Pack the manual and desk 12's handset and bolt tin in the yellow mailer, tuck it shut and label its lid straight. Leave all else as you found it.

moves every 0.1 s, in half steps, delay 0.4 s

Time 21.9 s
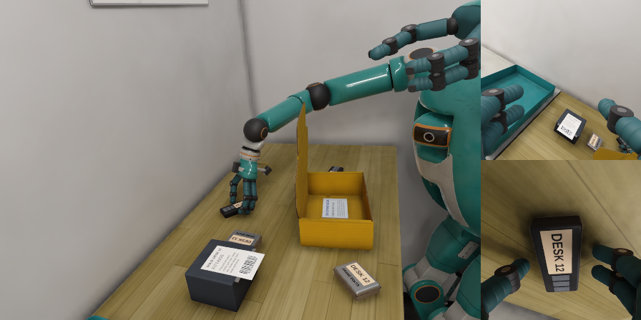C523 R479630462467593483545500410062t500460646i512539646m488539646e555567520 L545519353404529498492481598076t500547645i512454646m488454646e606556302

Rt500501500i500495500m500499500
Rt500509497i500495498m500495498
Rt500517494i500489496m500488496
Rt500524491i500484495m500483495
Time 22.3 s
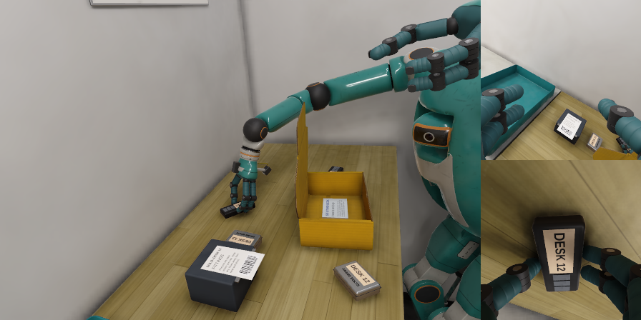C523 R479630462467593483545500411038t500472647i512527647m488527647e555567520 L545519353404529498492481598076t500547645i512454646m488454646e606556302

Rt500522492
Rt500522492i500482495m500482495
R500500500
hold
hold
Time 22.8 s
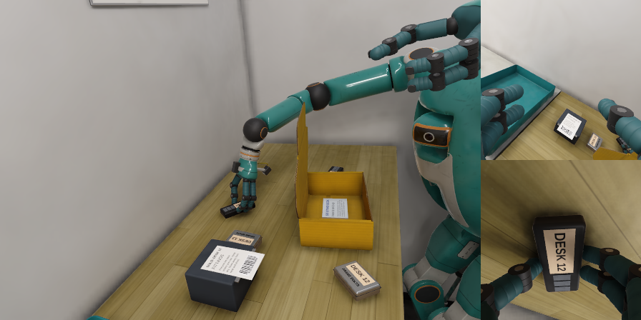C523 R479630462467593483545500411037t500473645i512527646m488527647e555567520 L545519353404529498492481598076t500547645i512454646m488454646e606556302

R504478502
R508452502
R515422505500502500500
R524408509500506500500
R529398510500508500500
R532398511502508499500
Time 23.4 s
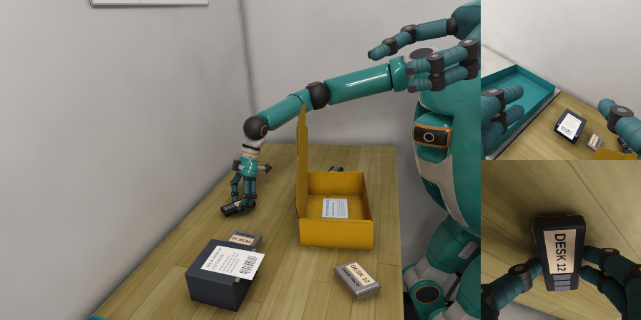C523 R480625462467593483545500411036t500473645i512527646m488527647e555565522 L545519353404529498492481598076t500547645i512454646m488454646e606556302

R534398510502506499500e506442522
R534400510499506498500e508442521
R537400511499508498500
R538402513502508499500
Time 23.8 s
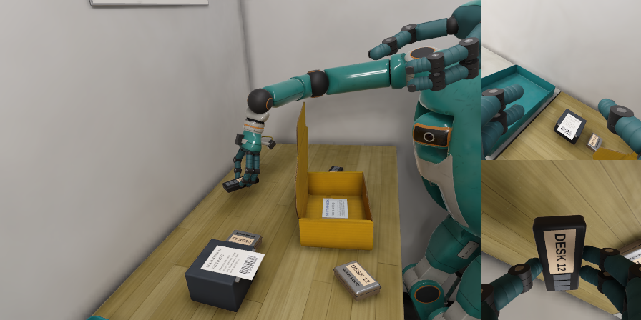C523 R486603464466593485541500409036t500473645i512527646m488527647e556555528 L545519353404529498493481598076t500547645i512454646m488454646e606556302

R538402513502506499500
R539402511499506498500
R544402507499508498500
R548406506502508499500
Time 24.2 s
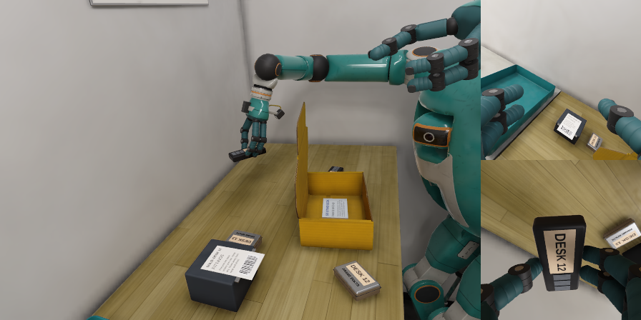C523 R494582467465593487535500407036t500473645i512527646m488527647e558543533 L545519353404529498493481598076t500547645i512454646m488454646e606556302

R555410502502506499500e515446502
R562416495500506500500e517446501
R572424488500508500500
R578436482500508500500e519446496
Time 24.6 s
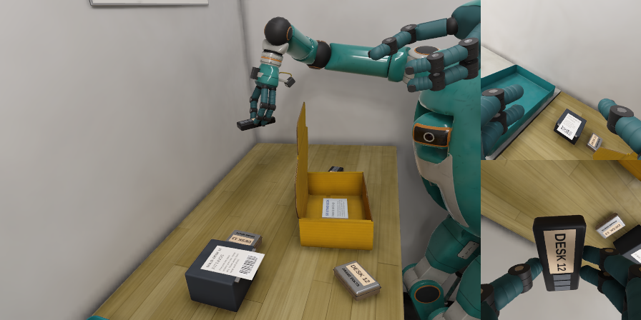C523 R503560469465593489530500405036t500473645i512527646m488527647e561532534 L545519353404529498492481598076t500547645i512454646m488454646e606556302

R586452472501508497500e521444497
R592468464501508497500e524440493
R594490458500508500500e519450489
R594502454500506500500e511460479
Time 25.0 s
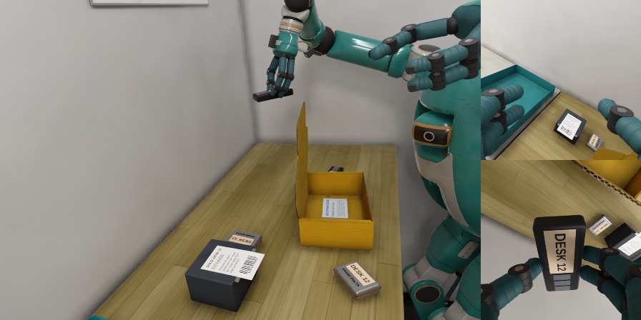C523 R519543466464593491525500403036t500473645i512527646m488527647e565520534 L545520353404529498492481598076t500547645i512454646m488454646e606556302

R590524451501506497500e499476470 Le502500499
R584536450499508498500e492484463
R576552452499508498500e485494460
R571558455500506500500e486492457
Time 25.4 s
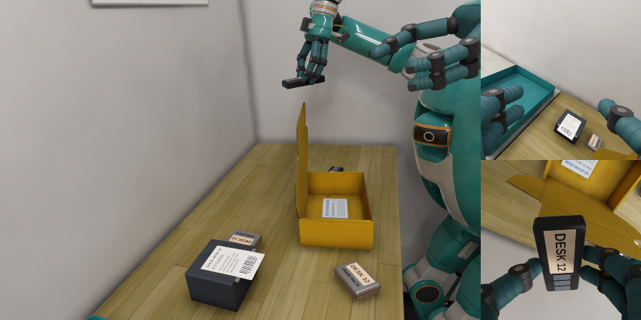C523 R539540457463593493519500402036t500473645i512527646m488527647e569509531 L546519353404529498492481598076t500547645i512454646m488454646e606556302

R554582466500508500500
R536592474499508498500
R514600485499506498500
R499604494500506500500
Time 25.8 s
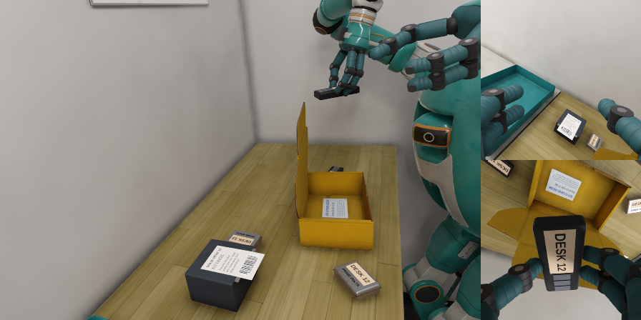C523 R554548448463593495515500401036t500473645i512527646m488527647e567507525 L545519353404529498492481598076t500547645i512454646m488454646e606556301

R487606501500508500500
R480602505499508498500
R476602507499506498500
R475602508498508501500
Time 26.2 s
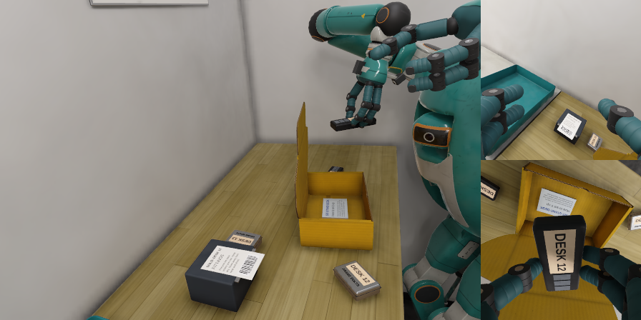C523 R561572443463593497509501400036t500473645i512527646m488527647e560514516 L545520353404529498492481598076t500547645i512454646m488454646e606556302

R475602505499508503500
R477602504500506500500
R479600503500504500500
R481594504500504500500
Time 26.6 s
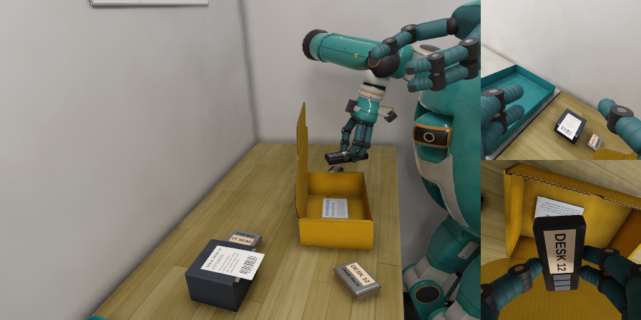C523 R556595445463593499503500400036t500473645i512527646m488527647e555529515 L545519353404529498492481598076t500547645i512454646m488454646e606556302

R486576504
R490558503
R494540501
R497526499
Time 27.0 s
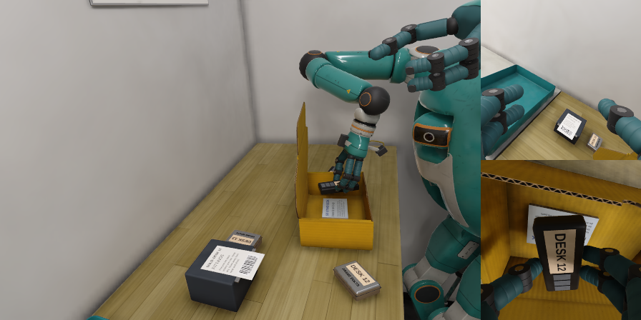C523 R552614445463593501499501400036t500473645i512527646m488527647e552541515 L545519353404529498492481598076t500547645i512454646m488454646e606556302

R497512499
hold
R500504500500500500500
hold
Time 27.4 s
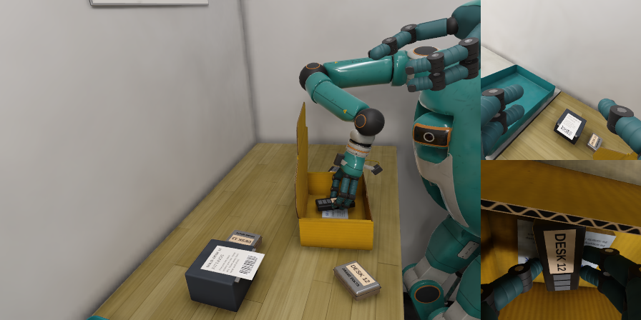C523 R550627446463593501498500400036t500473645i512527646m488527646e552551514 L545519353404529498492481598076t500547645i512454646m488454646e606556302

hold
R500502500t500517495i500487497m500486497
Rt500506499i500495499m500495499
R498500501t500499500i500501500m500501500
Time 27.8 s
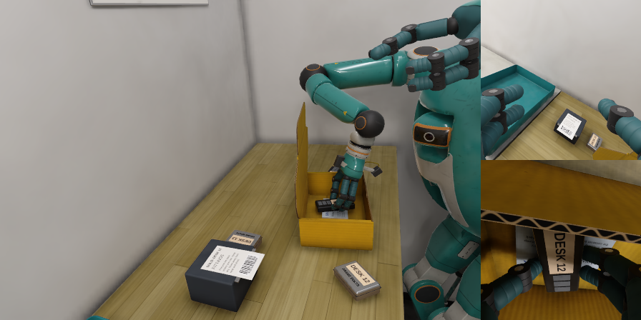C523 R550627446462593500499500400036t500473645i512527646m488527646e552551515 L545520353404529498492481598076t500547645i512454646m488454646e606556302

Rt500498500i500502500m500502500
Rt500497500i500503500m500503500
R500498500t500497500i500504500m500504500
R501480497t500493500i500509500m500507500
R499454494498502501500i500507500
R495424496496508500500t500496500i500504500
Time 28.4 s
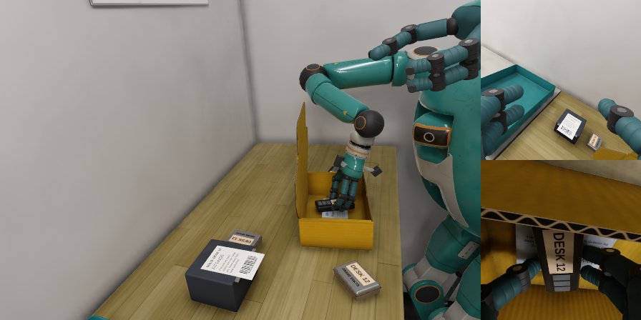C523 R549627446463593500499500400042t500470646i512529646m488529647e552551515 L545520353404529498492481598076t500547645i512454646m488454646e606556302

R496406505489516497500
R498406529485522498500
R501420553485524498500e531450575
R498442552489520497500
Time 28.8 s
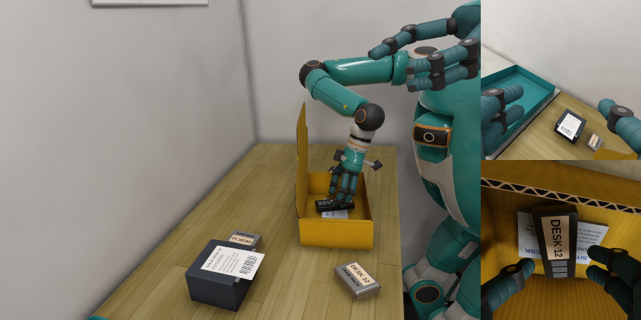C523 R549617445463593500496498400055t500464646i512536646m488535647e552546515 L545519353404529498492481598076t500547645i512454646m488454646e606556302

R494460536492512498500
R495480519495506499500
hold
hold
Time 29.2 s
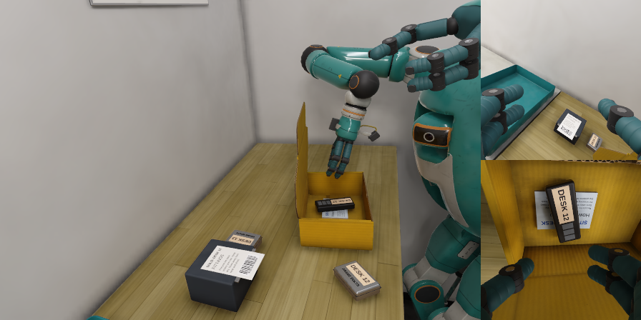C523 R549601452464593496481489402055t500463646i512536646m488535647e556537526 L545519353404529498493481598076t500547645i512454646m488454646e606556302

hold
B499501499
B498504497
B495508493
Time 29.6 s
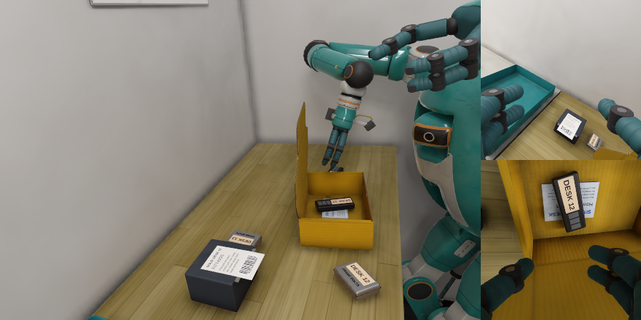C523 R548597456464593495477486404055t500463646i512536646m488535647e560534533 L545520353404529498492481598076t500547645i512454646m488454646e606556302

B493513489
B490517485
B488521482
B486525479
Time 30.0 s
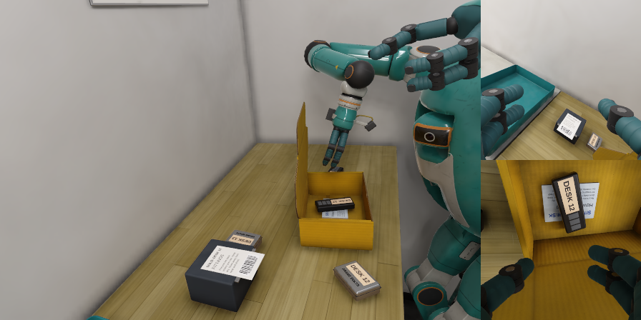C523 R549597456464593495476486404055t500463646i512536646m488535647e561534532 L545519353404529499493481598076t500547645i512454646m488454646e606556300

B484528477
B483531474
B482533472
B481535470
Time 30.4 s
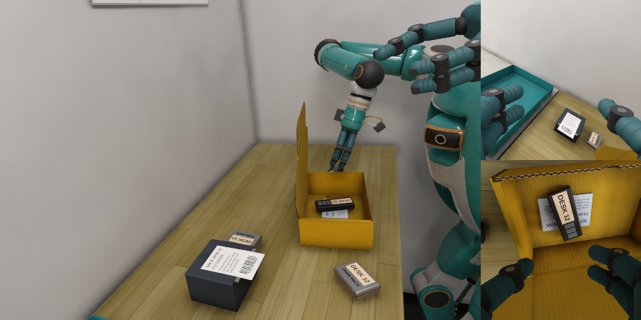C523 R555597451464593497471486405055t500463646i512536646m488535647e571534527 L545519349404529504499481598076t500547645i512454646m488454646e603556293

B480537468
B479538468
B479538468
B479538467
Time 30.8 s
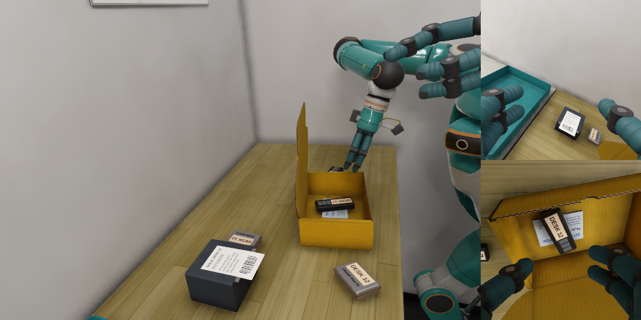C523 R563597444464593500463486408055t500463646i512536646m488535647e586534518 L545519342405529512507481598076t500547645i512454646m488454646e598556282

B479537468
B480536470
B481535471
B482533472
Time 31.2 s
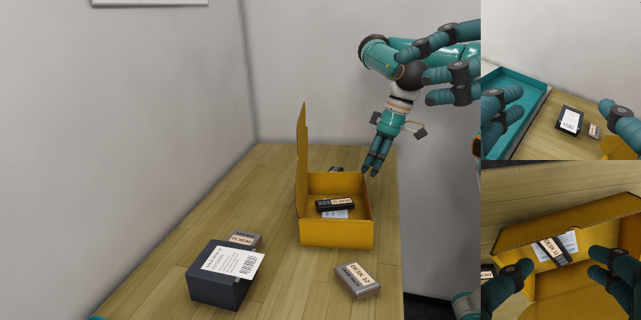C523 R572597434464593504454486412055t500463646i512536646m488535647e602534506 L544519335407529522517481597076t500547645i512454646m488454646e591556270

B484530474
B485527477
B487523480
B489519483
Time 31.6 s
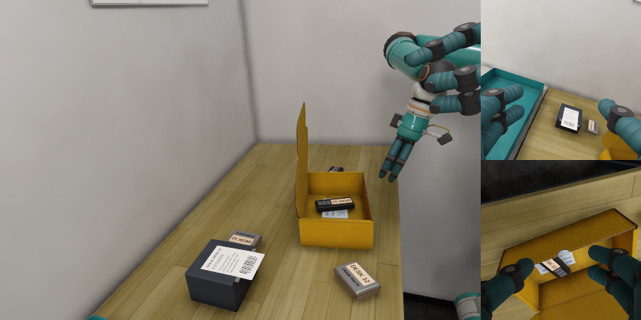C523 R579597425465593507447486417055t500463646i512536646m488535647e616534494 L543519328409529530525481595076t500547645i512454646m488454646e583556260

B491516486
B493512490
B495507494
hold
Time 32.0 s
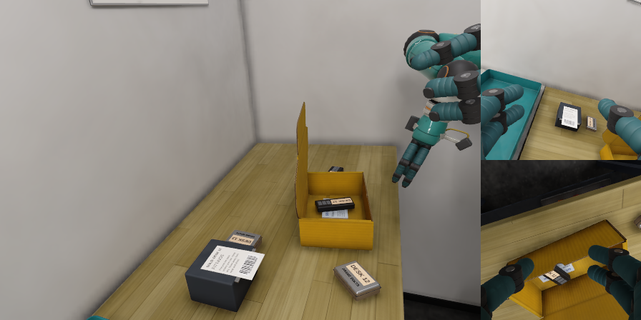C523 R584597418465593509441486420055t500463646i512536646m488535647e625534484 L541519324411529536531481593076t500547645i512454646m488454646e577556253

hold
hold
hold
hold
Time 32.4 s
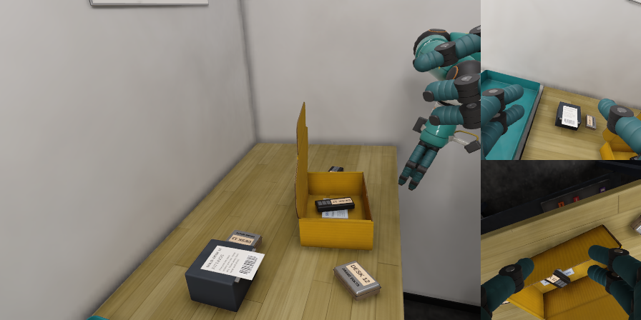C523 R586597415465593510440486421055t500463646i512536646m488535647e628534481 L541520323412529538533481592076t500547645i512454646m488454646e575556251

hold
hold
hold
hold
